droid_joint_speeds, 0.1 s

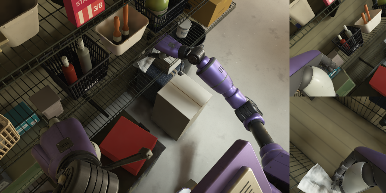R joints 67 36 -27 78 58 -42 -11, 1131 -420 698, 52 20 -83, 77 33 55, 0, tips 26 71 218, 37 93 220, 7 88 219, -22 88 213, -48 92 191. L joints 152 40 -72 97 98 -112 59, 641 280 1238, 0 0 -100, -100 0 0, 168, tips 26 19 216, 37 -182 218, 7 -183 219, -22 -184 213, -49 -181 180. Torso joints 131. Camera 408 283 1994, 33 -33 -88, -60 -79 7

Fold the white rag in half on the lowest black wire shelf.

[0.18, -0.13, -0.13, -0.09, -0.46, -0.21, 0.26, 1.00, 0.000, 0.000, 0.000, 0.000, 0.000, 0.000, 0.000, 0.000, 0.000, 0.000, 0.000, 0.000, 0.000, 0.000, 0.000, 0.01, -0.01, 0.00, 0.00, 0.00, -0.01, 0.01, 0.00, 0.000, 0.000, 0.000, 0.000, 0.000, 0.000, 0.000, 0.000, 0.000, 0.000, 0.000, 0.000, 0.000, 0.000, 0.000, 0.000]
